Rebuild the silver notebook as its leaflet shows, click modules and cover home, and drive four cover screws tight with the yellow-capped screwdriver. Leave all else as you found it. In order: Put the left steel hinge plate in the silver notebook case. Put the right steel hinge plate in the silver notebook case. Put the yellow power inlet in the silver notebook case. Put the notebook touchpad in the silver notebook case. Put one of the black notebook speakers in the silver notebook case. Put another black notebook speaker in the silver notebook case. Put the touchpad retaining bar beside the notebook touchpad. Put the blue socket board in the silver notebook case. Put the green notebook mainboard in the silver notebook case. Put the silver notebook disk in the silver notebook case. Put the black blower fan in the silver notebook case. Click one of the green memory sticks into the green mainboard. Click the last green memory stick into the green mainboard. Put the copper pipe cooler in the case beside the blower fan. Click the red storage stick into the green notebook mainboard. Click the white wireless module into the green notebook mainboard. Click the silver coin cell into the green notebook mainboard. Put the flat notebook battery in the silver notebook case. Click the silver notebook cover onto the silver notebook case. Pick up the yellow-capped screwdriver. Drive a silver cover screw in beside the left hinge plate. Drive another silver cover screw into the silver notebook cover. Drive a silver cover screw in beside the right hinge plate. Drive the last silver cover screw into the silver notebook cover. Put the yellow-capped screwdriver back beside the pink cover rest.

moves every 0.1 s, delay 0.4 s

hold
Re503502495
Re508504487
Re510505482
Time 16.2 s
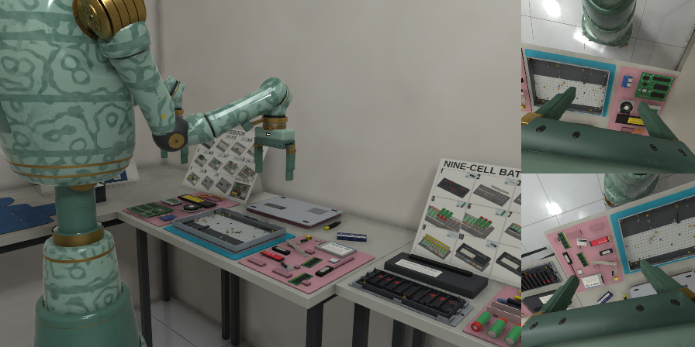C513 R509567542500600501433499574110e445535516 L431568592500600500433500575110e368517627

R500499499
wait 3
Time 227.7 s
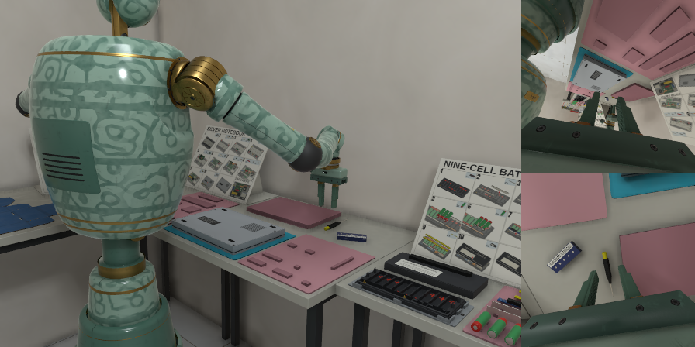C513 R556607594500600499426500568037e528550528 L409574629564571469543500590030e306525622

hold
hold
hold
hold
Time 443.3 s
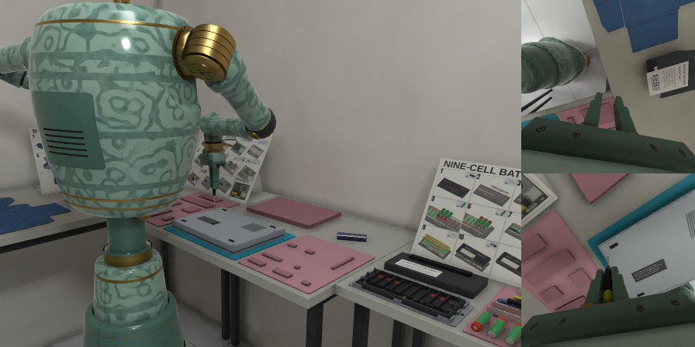C513 R459598621500600500565500424014e500533561 L353579622500600500475500597022e294492595

R500500500499443500500
R499500500499464500500
R499499499500487500500
R500499499
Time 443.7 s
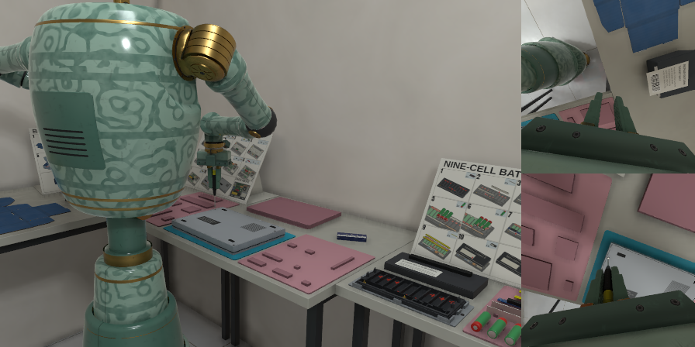C513 R459598621499600500599501513014e500532561 L353579622500600500475500597022e294492595

R501500499500500500500
hold
hold
hold
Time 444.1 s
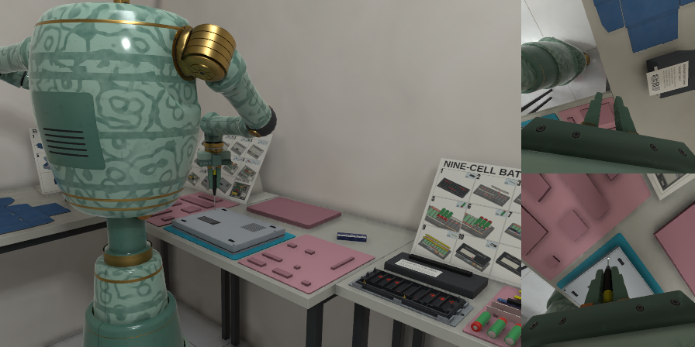C513 R459598621499600500594500533014e500532562 L353579622500600500475500597022e294492595

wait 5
R500499500500499500500e502493504
Re505485508
R500499500e506482509
Re505485507
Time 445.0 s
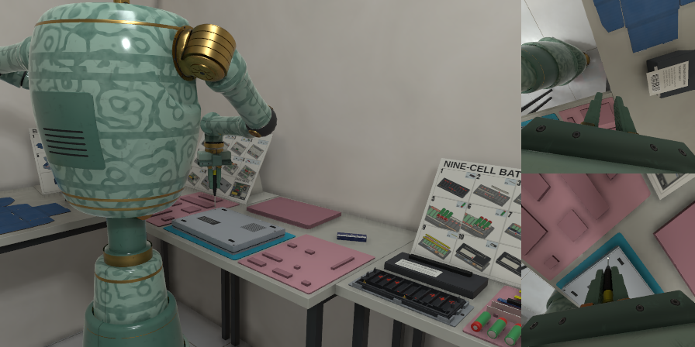C513 R459598621499600500594501533014e500532562 L353579622500600500475500597022e294492595

hold
hold
R500501500500488500500
R499502500500475499500
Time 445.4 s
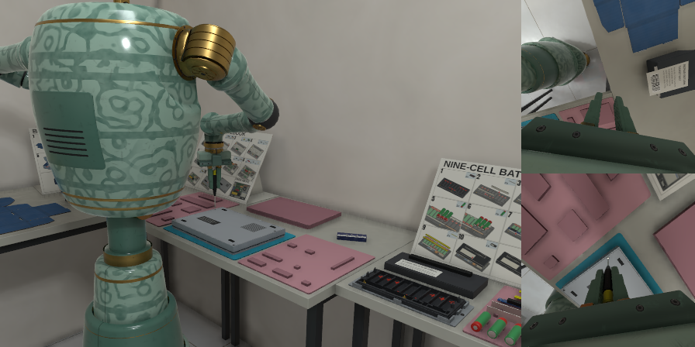C513 R459598621500600500594500534014e502525565 L353579622500600500475500597022e294492595

R499502500500470499500
R500501500500476500500
R500500499500506500500
R501500499501540500500
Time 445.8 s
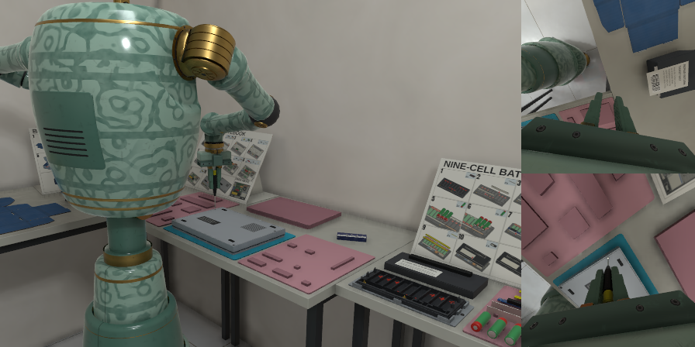C513 R459598621500600500587500550014e502525565 L353579622500600500475500597022e294492595

R500500499501557500500
R501500500501561500500
R500499500501560501500
R500499499501561501500e502497501
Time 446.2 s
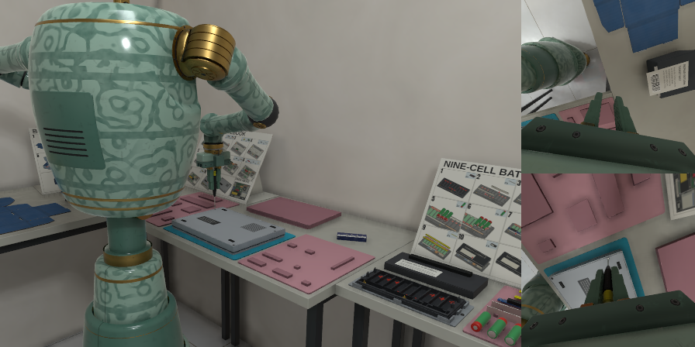C513 R459599621500600500594500533014e502526565 L353579622500600500475500597022e294492595

R500500499500561501500
R501500499500560500500
R500499500500560500500
R500499500500560500500
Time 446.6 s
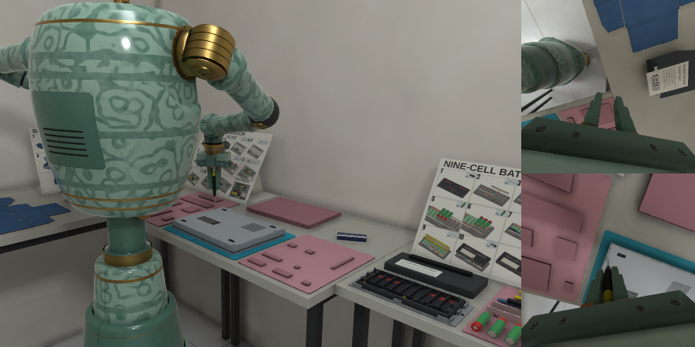C513 R459599621500600501591500458014e502525565 L353579622500600500475500597022e294492595

R500499500500561501500
R500500499500561500500
R500500499500561500500e500496502
R499500499500561500500
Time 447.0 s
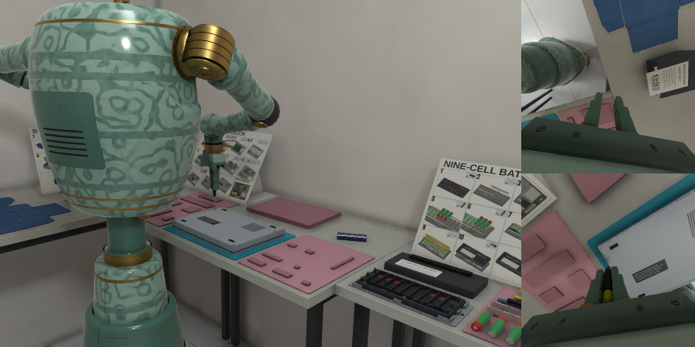C513 R459599621500600500514500401014e502525565 L353579622500600500475500597022e294492595

R500499500500561500500
R499500499500560500500
R500499499501561500500
R500499499501561500500
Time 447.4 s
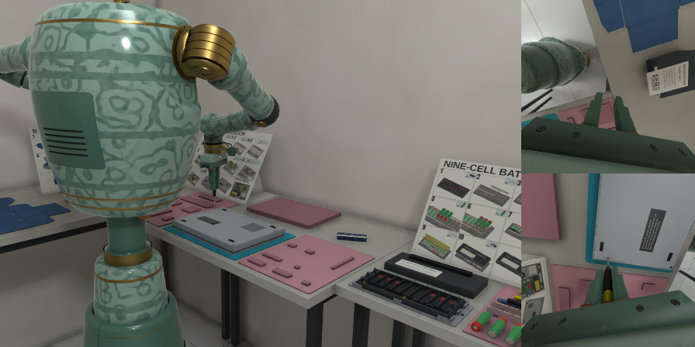C513 R459599621500600500432500427014e502524566 L353579622500600500475500597022e294492595

R500499500501561501500
R499500500501560501500e502497501
R500500500501560501500
R500499500500560501500
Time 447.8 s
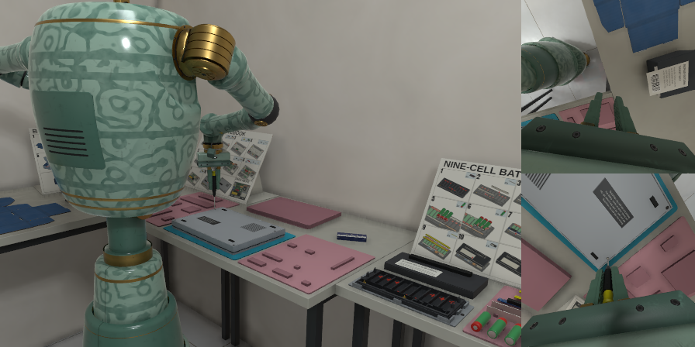C513 R459598621501600500400501508014e502524566 L353579622500600500475500597022e294492595

R500499500500561501500
R500499500500557500500
R500500500500537500500
hold
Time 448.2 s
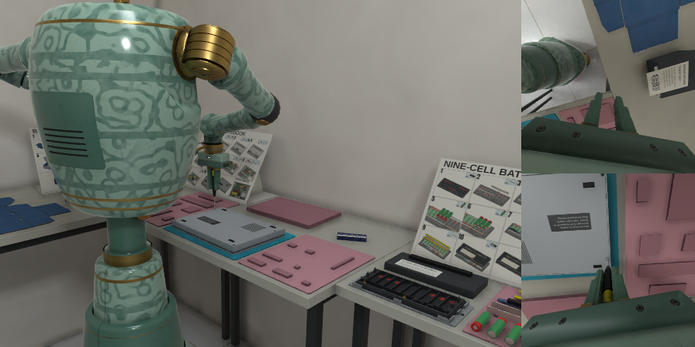C513 R459599621500600500434500575014e503523566 L353579622500600500475500597022e294492595

hold
R500499500501500500500
hold
R500499499500500500500
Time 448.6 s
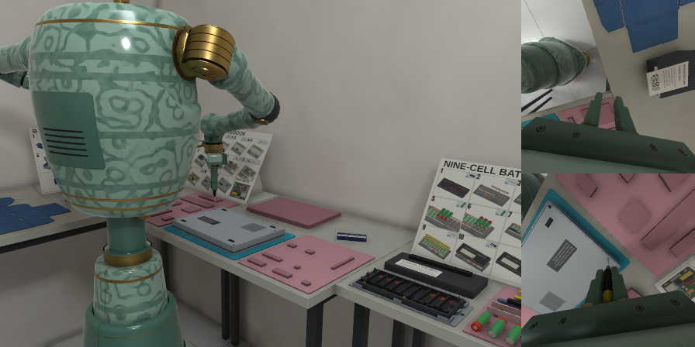C513 R459599621499600500483500598014e502523566 L353579622500600500475500597022e294492595

hold
R500500500500496500500
R500499500500476500500
R500498499499453500500
R501497499499442500500
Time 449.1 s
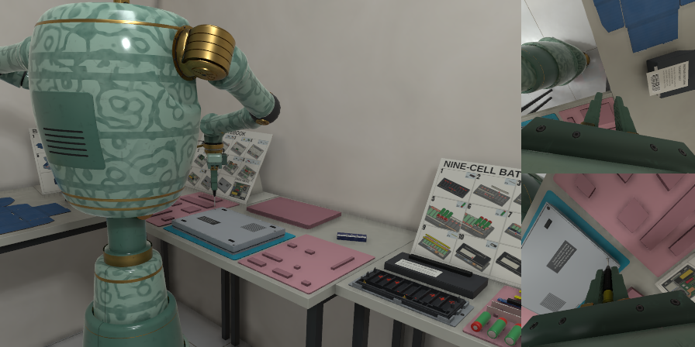C513 R459598621499600500483500598014e503523566 L353579622500600500475500597022e294492595

R500498499500440499500
R500498499500439499500
R500499499499439499500
R500500500499439500500
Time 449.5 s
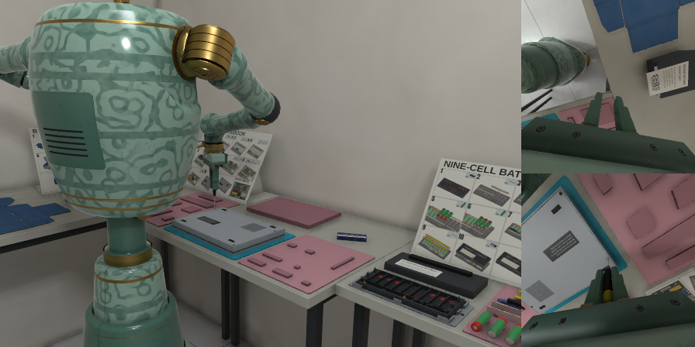C513 R459598621499600500441500581014e503523566 L353579622500600500475500597022e294492595

R500500500500439500500
R501500499500440500500
R501499499500440499500e501498500
R500499500500439499500
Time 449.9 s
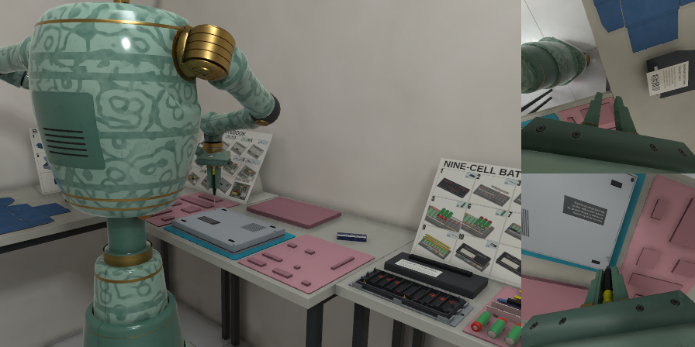C513 R459598621500600499400500506014e502524566 L353579622500600500475500597022e294492595

R500499500500443500500
R500501499500464500500
R501500500500486500500
hold
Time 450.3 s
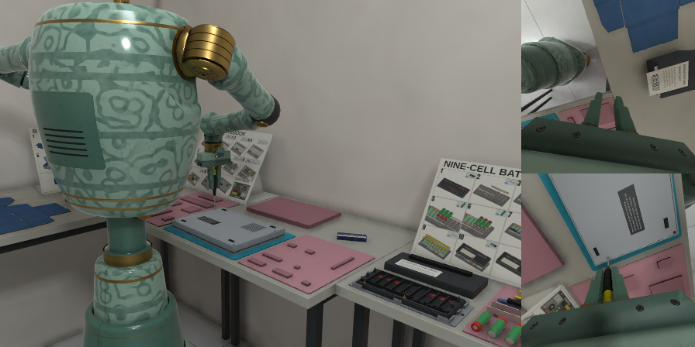C513 R459598620501600500432501426014e502524565 L353579622500600500475500597022e294492595

R500499500
hold
hold
hold
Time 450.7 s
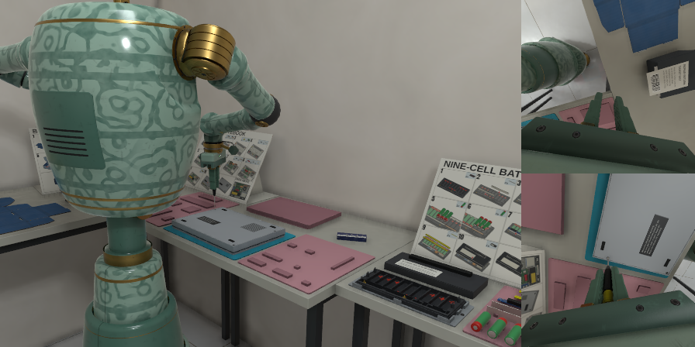C513 R459598621500600500470500405014e503524565 L353579622500600500475500597022e294492595

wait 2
R500500500500475500500
R500500500500450500500
R500500500500440500500
R501500500500440500500
R501500500499440500500
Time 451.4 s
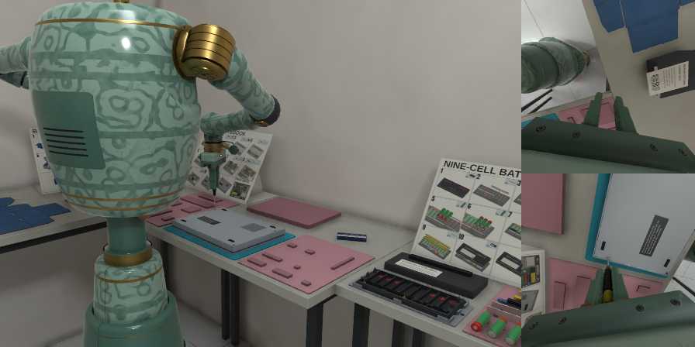C513 R459598621500600500483500401014e503524565 L353579622500600500475500597022e294492595

R500500500499440499500
R499500500500439499500
R499500500500439500500
R499500500500439500500
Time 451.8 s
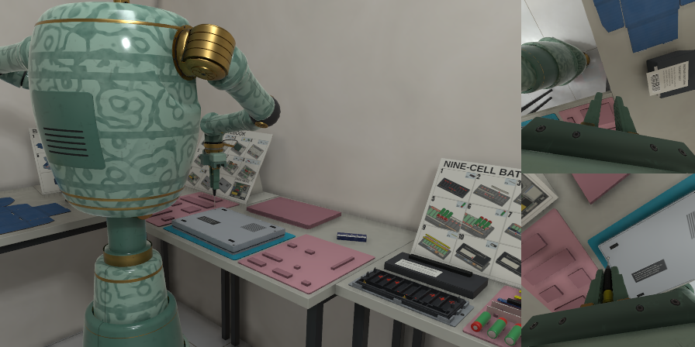C513 R459598621500600500573500432014e502525565 L353579622500600500475500597022e294492595

R499501499500440500500
R500501499500439500500
R500501499500447500500
R500500500500489500500
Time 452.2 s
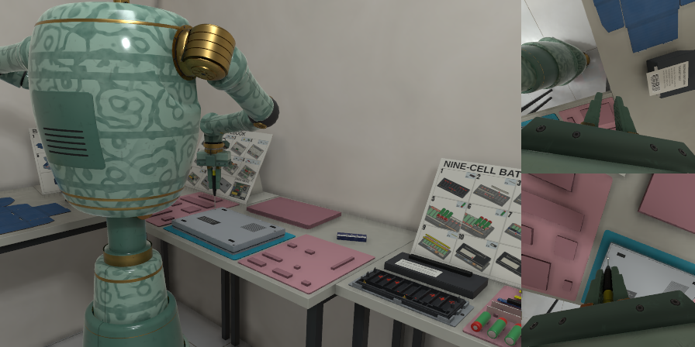C513 R459598621500600500599500514014e502526565 L353579622500600500475500597022e294492595

R500500500500533500500e501497502
R500499500501556500500
R501499499501560500500
R501500499500560501500
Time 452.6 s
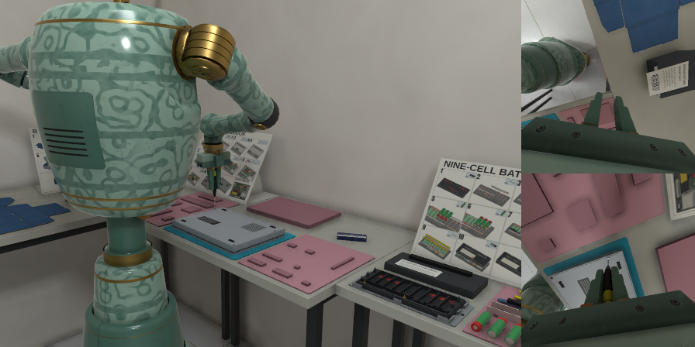C513 R459599621500600500585500552014e502527564 L353579622500600500475500597022e294492595

R501500499500561501500
R500500500500561500500
R500499500500561500500
R500499500500561500500
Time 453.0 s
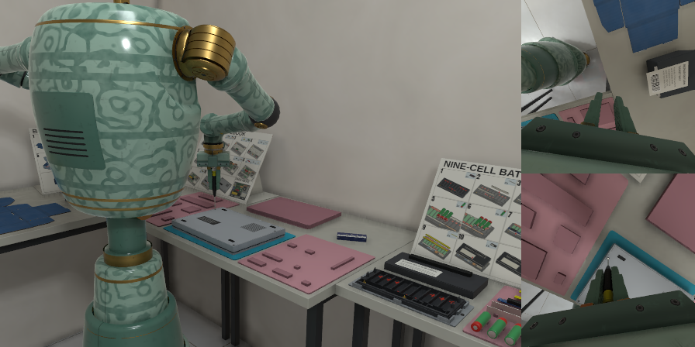C513 R459599621500600500598500479014e502526565 L353579622500600500475500597022e294492595

R500500500500560500500
R500500499500560500500e500496502
R500499499500560500500
R500499499500561500500
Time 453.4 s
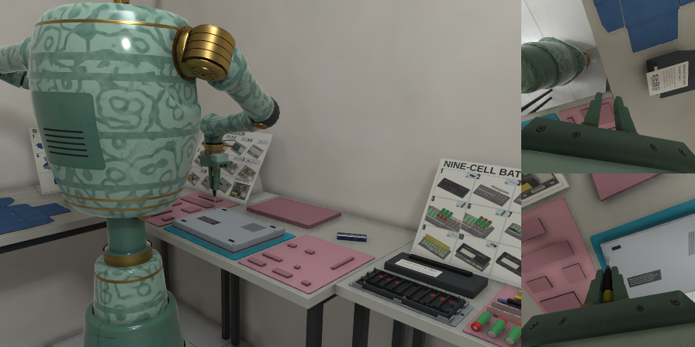C513 R459599621500600500545500411014e502526565 L353579622500600500475500597022e294492595

R499499499501561500500
R499500499501561500500
R500500500501562500500
R500499500500561500500
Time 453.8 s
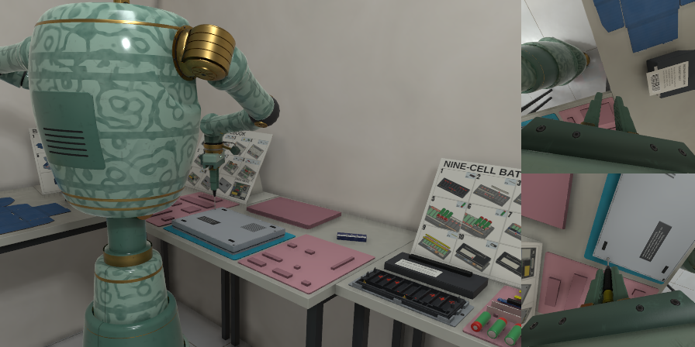C513 R459599621500600499450500413014e502525565 L353579622500600500475500597022e294492595

R500499500501560501500
R500500499501561501500
R500500499500561501500e501497501
R500499500500561501500
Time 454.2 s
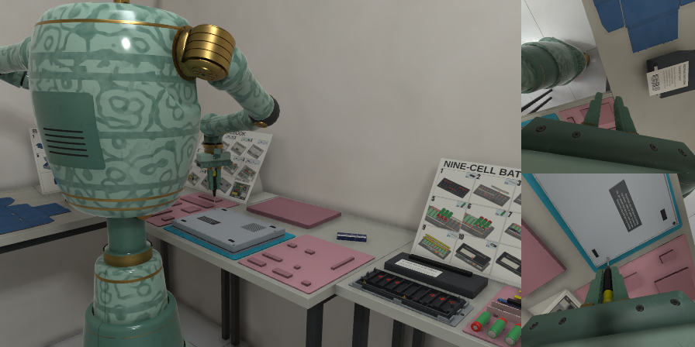C513 R459599621501600500403500474014e502525565 L353579622500600500475500597022e294492595

R500499500500560501500
R500500500500561500500
R500500500500557500500
R500500500500536500500
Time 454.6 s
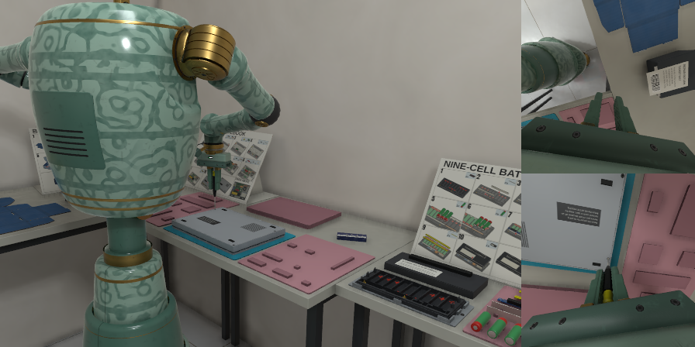C513 R459598621499600500419500559014e502524566 L353579622500600500475500597022e294492595

hold
R500499500500502500500
hold
R500499500500496500500
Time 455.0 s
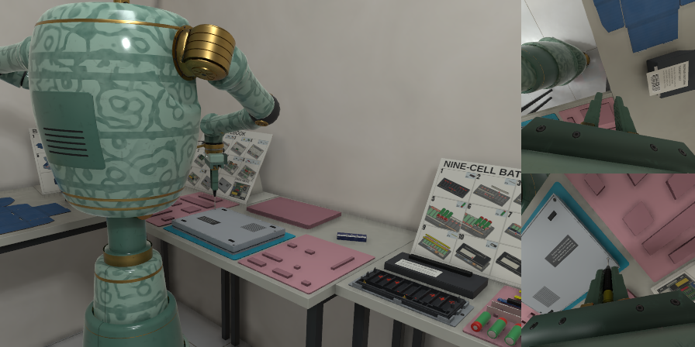C513 R459599621499600500482500598014e502524566 L353579622500600500475500597022e294492595

R500499499500476500500
R499498499500453500500
R500498499500442499500
R500498499500440499500
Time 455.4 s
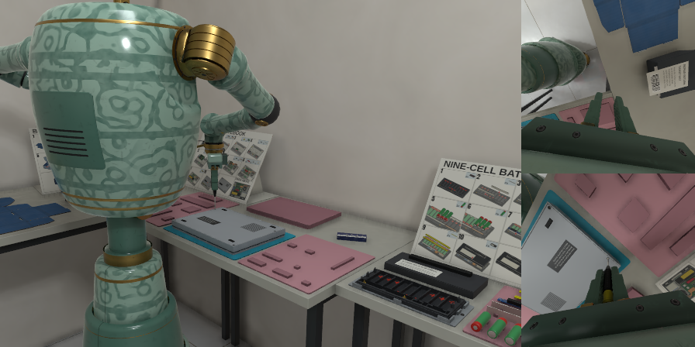C513 R459598621499600500477500597014e502524566 L353579622500600500475500597022e294492595

R500498499499440500500
R500499500499440500500
R500500500500439500500
R500500499500440499500
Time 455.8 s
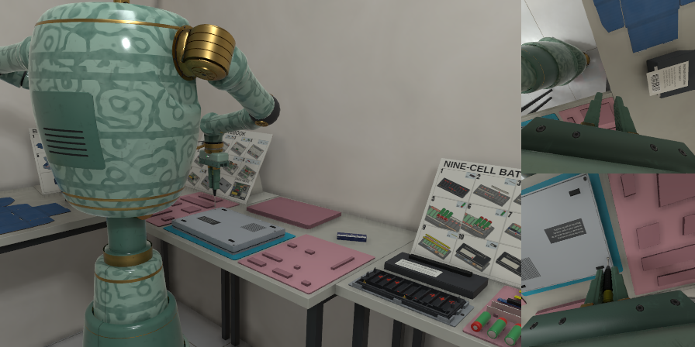C513 R459598621500600500418500557014e502524565 L353579622500600500475500597022e294492595

R501499499500439499500
R500499500500439500500
R501500500500439500500e502498500
R501500500500439500500
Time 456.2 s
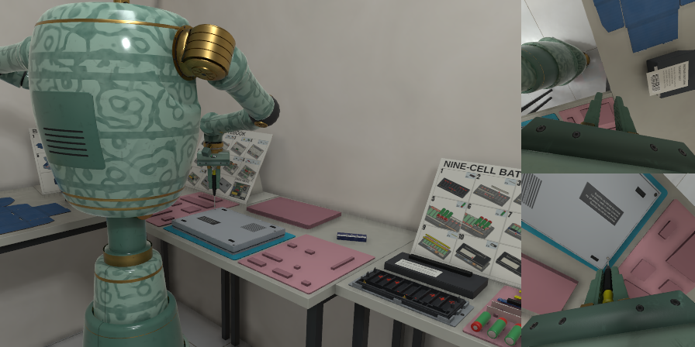C513 R459598620500600500404500473014e502525565 L353579622500600500475500597022e294492595

R501499500499440500500
R500499500499440500500
R500500500500439500500
R500500500500439500500
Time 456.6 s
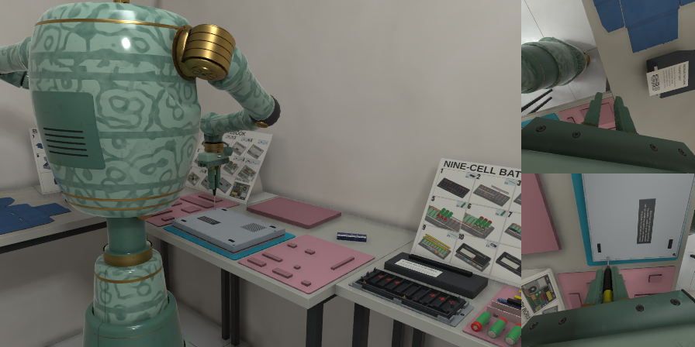C513 R459598621500600500471500404014e503525565 L353579622500600500475500597022e294492595

R500500500500439499500
R499499500500439499500
R499499500500440500500
R499500500500439500500
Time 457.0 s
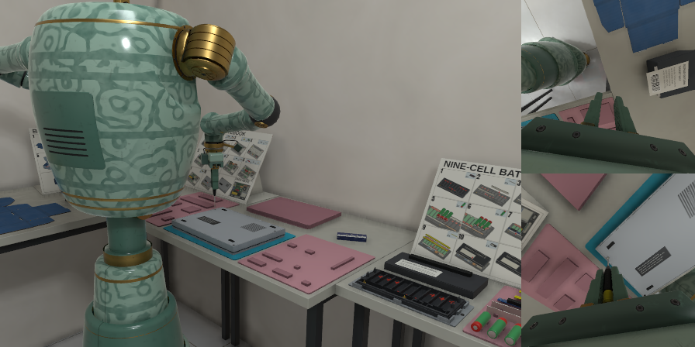C513 R459598621500600500546500411014e502525565 L353579622500600500475500597022e294492595

R500500500500439500500
R500500500500443500500
R500499500500464500500
R500500499500486500500
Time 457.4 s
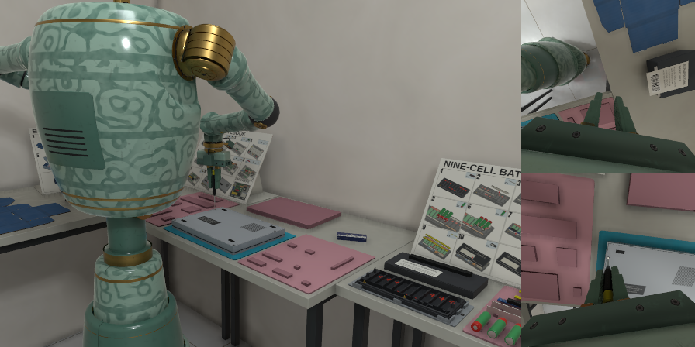C513 R459598621500600500600500491014e502526565 L353579622500600500475500597022e294492595

hold
hold
R500499500
hold
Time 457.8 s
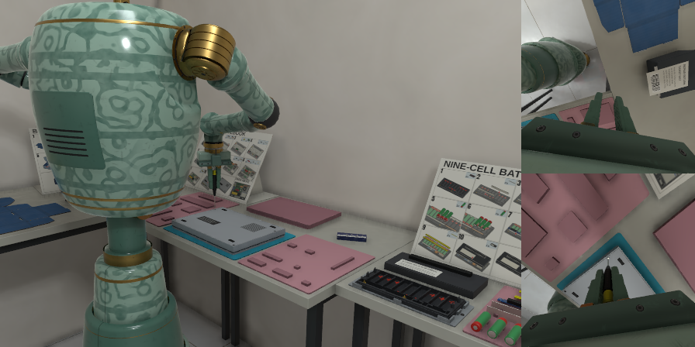C513 R459598621500600500594500534014e502526564 L353579622500600500475500597022e294492595

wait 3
R500501499500487500500
R500502499500475500500
R500502499500469500500
R500501500500475500500
R500500500500507500500
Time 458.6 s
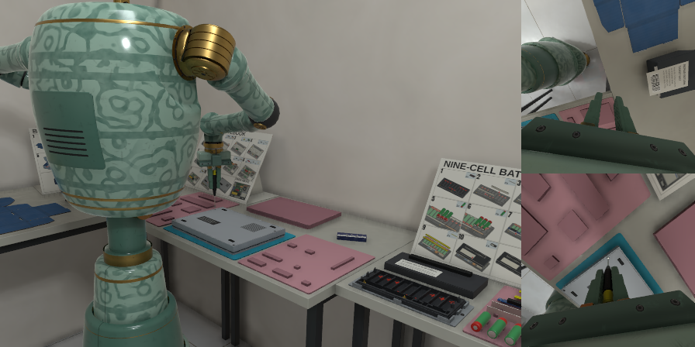C513 R459598621500600500592500540014e502526564 L353579622500600500475500597022e294492595

R500500500500541500500
R501500500500558500500
R501499500500560500500e501497502
R501499500500560500500
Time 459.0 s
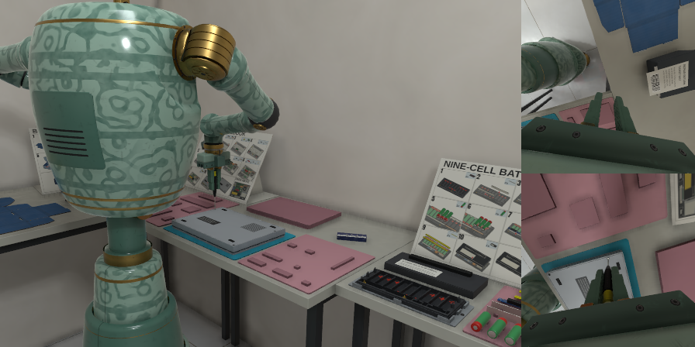C513 R459599621500600500580500560014e502527564 L353579622500600500475500597022e294492595

R500500500500560500500
R500500499500561500500
R500500499500561500500
R500500499501561500500
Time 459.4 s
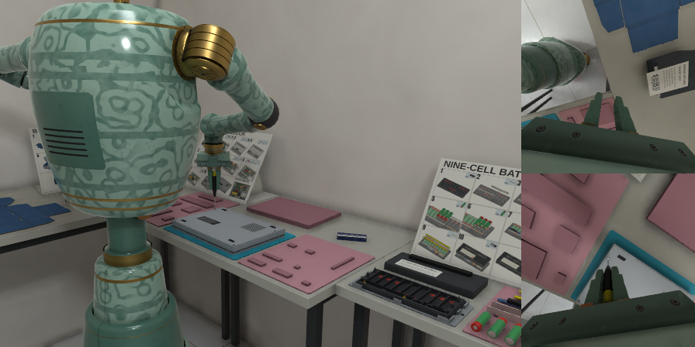C513 R459599621500600500598500479014e502526565 L353579622500600500475500597022e294492595

R500499499501561499500
R500499499500561499500e499497502
R499500499500560500500
R500500499501560501500
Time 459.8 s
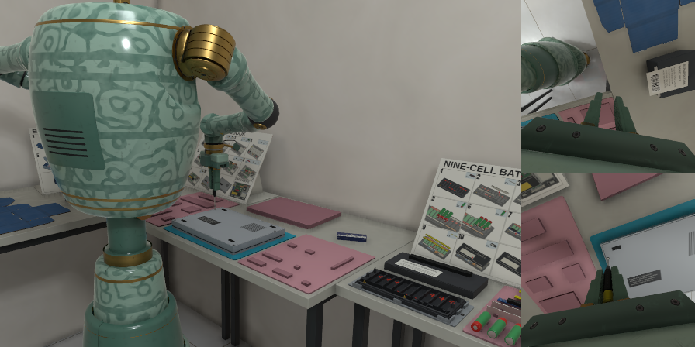C513 R459599621500600500545500411014e502526565 L353579622500600500475500597022e294492595

R500500499501561501500
R500499500501561501500
R500499500500561501500
R500500500500561501500e501497502
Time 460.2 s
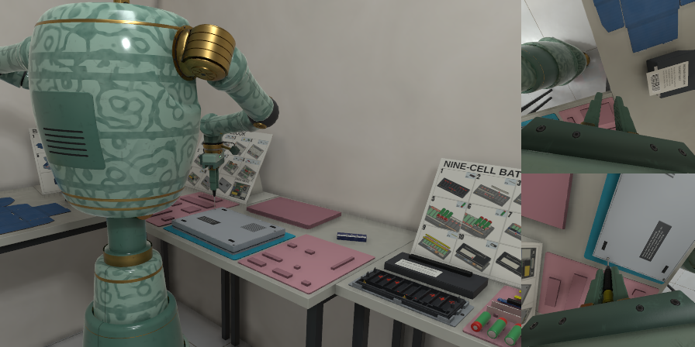C513 R459599620500600500450500414014e502526565 L353579622500600500475500597022e294492595

R500500500500561500500
R500499500500560500500
R500499500500561500500
R499499500500561500500
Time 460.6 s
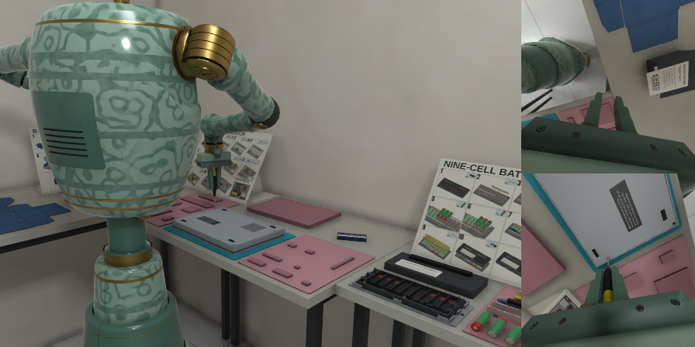C513 R459599621500600500401500485014e502526565 L353579622500600500475500597022e294492595

R499500500500561500500
R500500500501561500500
R500500500501557500500
R500499499501536500500
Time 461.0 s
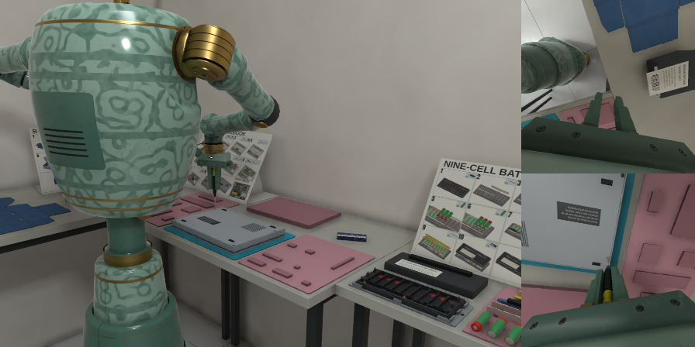C513 R459599621500600499426500567014e502525565 L353579622500600500475500597022e294492595

R500499499500513500500
hold
R500500500500500500500
R500500500500496500500
